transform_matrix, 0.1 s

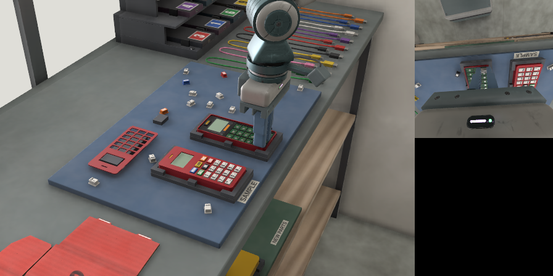R 495 93 48, 0 0 -100, 8 100 0, 12. Camera 301 816 556, 31 -76 -57, -92 -38 0
matrix: -0.997 0.078 0.005 0.495 0.078 0.997 0.004 0.093 -0.005 0.004 -1.000 0.048; gripper: 0.012

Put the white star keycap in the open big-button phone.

matrix: -0.997 0.077 0.005 0.495 0.077 0.997 0.004 0.093 -0.005 0.004 -1.000 0.045; gripper: 0.008
